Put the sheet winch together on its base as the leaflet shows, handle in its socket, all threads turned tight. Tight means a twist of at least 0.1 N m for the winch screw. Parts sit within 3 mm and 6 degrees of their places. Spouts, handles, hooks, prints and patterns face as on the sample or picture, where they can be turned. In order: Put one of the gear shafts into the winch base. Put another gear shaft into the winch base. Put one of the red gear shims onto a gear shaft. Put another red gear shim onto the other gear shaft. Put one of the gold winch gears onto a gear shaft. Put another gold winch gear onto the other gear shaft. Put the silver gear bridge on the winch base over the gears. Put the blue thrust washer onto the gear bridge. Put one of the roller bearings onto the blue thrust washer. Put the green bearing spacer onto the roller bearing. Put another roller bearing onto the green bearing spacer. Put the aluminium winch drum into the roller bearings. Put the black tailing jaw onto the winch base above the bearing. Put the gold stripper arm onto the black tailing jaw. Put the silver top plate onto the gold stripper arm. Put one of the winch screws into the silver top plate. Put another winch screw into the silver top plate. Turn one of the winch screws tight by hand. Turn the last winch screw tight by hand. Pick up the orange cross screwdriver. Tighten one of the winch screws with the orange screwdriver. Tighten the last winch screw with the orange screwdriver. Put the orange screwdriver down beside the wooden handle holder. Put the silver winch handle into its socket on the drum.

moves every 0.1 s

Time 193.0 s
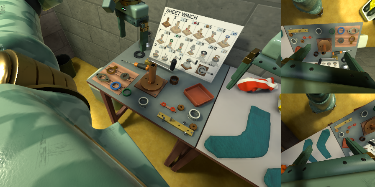C552 R560560290500600501436500577110e594504225 L492569361501600500436501577110e423531347 E550552

hold
B500501500
B499505499
L499500500 B498510498
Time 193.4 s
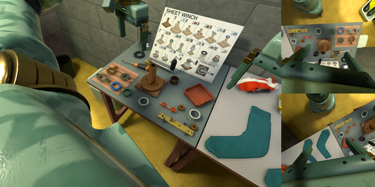C552 R560560290500600501436500577110e594504226 L492569361500600500436501577110e423531347 E550552

B498515498
R498499500 B498519498
B497524497
B496528496
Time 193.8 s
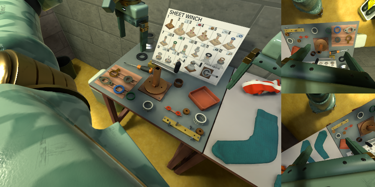C552 R560560290500600501436500577110e593504226 L492569361500600500436501577110e422531347 E550552

B495532495
B495536494
B494539494
B494541494
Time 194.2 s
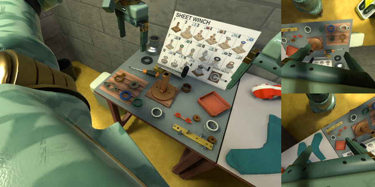C552 R560560290500600501436500577110e595504224 L492569361500600499436501577110e424531345 E550552

B494544494
B494546493
B493548493
B493549493
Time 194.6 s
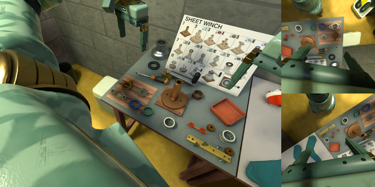C552 R560560290500600501436500577110e596504224 L492569361500600499436501577110e424531345 E550552

B493549493
B493549493
B493549493
B493548493
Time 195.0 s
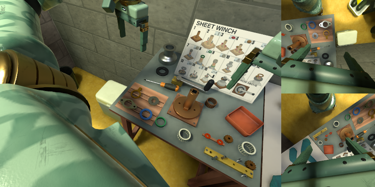C552 R560560290500600501436500577110e596504224 L492569361501600499436501577110e424531345 E550552

B494547493
B494545493
B494542494
B494539494
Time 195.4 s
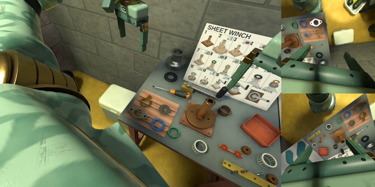C552 R560560290500600501436500577110e595504224 L492569361501600499436501577110e424531345 E550552

B495537495
B495533495
B496529496
B496525496
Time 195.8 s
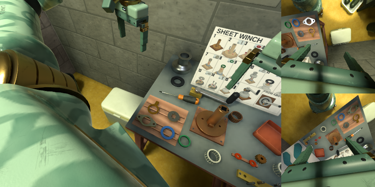C552 R560560290500600501436500577110e595504224 L492569361501600499436501577110e424531345 E550552

B497520497
B498515498
L501499499 B499511499
B499506499
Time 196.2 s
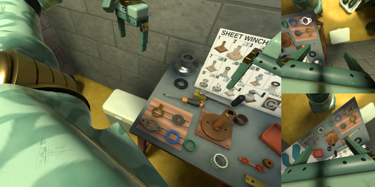C552 R560560290500600501436500577110e594504225 L492569361501600499436501577110e423531347 E550552

hold
hold
hold
hold
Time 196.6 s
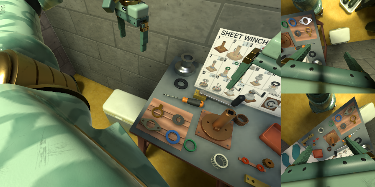C552 R560560290500600501436500577110e594504226 L492569361501600500436501577110e423531347 E550552

hold
hold
hold
R500502500 L500502500
R500509500e501506501 L500509500e502513502
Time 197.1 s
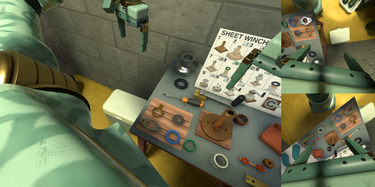C552 R560560290500600501436500577110e594504226 L492570361501600500436501577110e423531347 E550552

R500517500e503513502 L501517500e503526504
R501523501e505519503 L501524500e503532504
R501525501e505520503 L501525500e502530503
R500524499e506520503 L499524499500500500500e501529503
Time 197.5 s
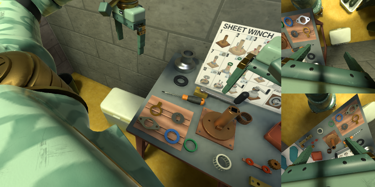C552 R557561288500600500436500577110e592502224 L489571359500600499436501577110e421534345 E550552

R499518498e505518502 L499519499e501527503
R499510499e503512501 L499511499e502521502
R499502499 L499502499e501509500
Le500501499
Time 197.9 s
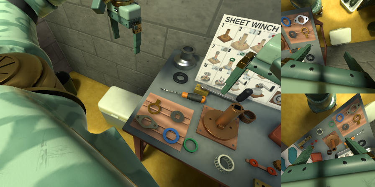C552 R555559286500600501436500577110e591501223 L486568357500600500436501577110e419536344 E550552

hold
hold
hold
L500500500 E495499
